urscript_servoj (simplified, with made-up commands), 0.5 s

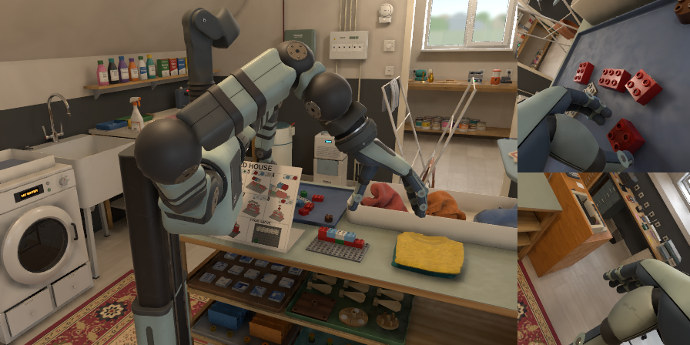R joints 170 59 50 103 84 -19 -53, 435 -355 442, 0 0 -100, 100 0 0, 81, tips 13 -10 103, 18 89 104, 3 90 105, -11 90 102. L joints 141 56 -61 110 -30 26 -30, 235 601 39, -1 0 -100, -70 -72 1, 44, tips 13 -11 104, 20 -68 105, 5 -68 105, -8 -33 55. Torso joints 796. Base. Camera 311 -975 701, -12 94 -31, 99 12 -2
right: servoj([2.9625, 1.0344, 0.8717, 1.7986, 1.4610, -0.3383, -0.9183])
right: rq_move(0)
right: set_thumb([0.013, -0.010, 0.103])
right: set_index([0.018, 0.089, 0.104])
right: set_middle([0.003, 0.090, 0.105])
right: set_ring([-0.011, 0.090, 0.102])
left: servoj([2.4625, 0.9793, -1.0653, 1.9171, -0.5320, 0.4594, -0.5172])
left: rq_move(115)
left: set_thumb([0.013, -0.011, 0.104])
left: set_index([0.020, -0.068, 0.105])
left: set_middle([0.005, -0.068, 0.105])
left: set_ring([-0.008, -0.033, 0.055])
set_torso([0.796])
set_base([0.000, 0.000, 0.0000])

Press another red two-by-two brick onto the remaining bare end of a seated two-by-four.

left: servoj([2.4374, 1.0278, -1.0209, 1.8871, -0.5113, 0.4736, -0.5323])
left: rq_move(113)
left: set_thumb([0.013, -0.010, 0.104])
left: set_middle([0.005, -0.067, 0.105])
left: set_ring([-0.008, -0.033, 0.056])
set_base([0.000, 0.000, -0.0001])
